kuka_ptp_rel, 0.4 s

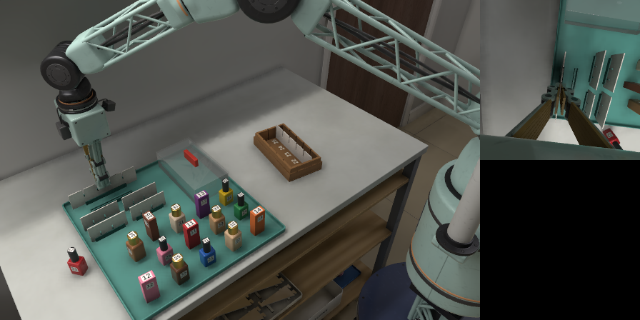R joints -50 56 61 0 63 139, 681 765 61, 0 0 -100, -100 -1 0, 1. Torso joints 23. Base. Camera -225 958 827, 62 -45 -64, -60 -80 -2

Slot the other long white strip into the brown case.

PTP_REL {A1 0.71, A2 -6.50, A3 5.82, A4 -0.58, A5 0.79, A6 -6.69}
GRIP(0.0)
